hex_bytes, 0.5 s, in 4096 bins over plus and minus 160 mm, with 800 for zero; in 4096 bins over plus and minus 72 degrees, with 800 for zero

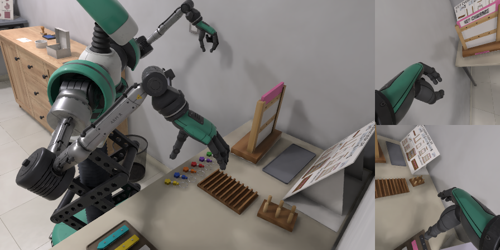R 52 421 547, 0 100 0, 100 0 -5, 96, tips 15 -12 123, 21 106 124, 4 106 125, -13 107 122, -28 104 102. L 127 407 1403, 6 100 -3, -99 6 10, 21, tips 15 -29 124, 24 -65 125, 7 -65 125, -10 -40 66, -22 -39 59. Base. Camera 738, 3 52 85, 100 -6 0

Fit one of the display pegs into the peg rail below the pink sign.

800800800800800800000800800800800800800800800800800800800800800800800800800800800800C8B8008008008008008008008008008008008008008008007B892E92D
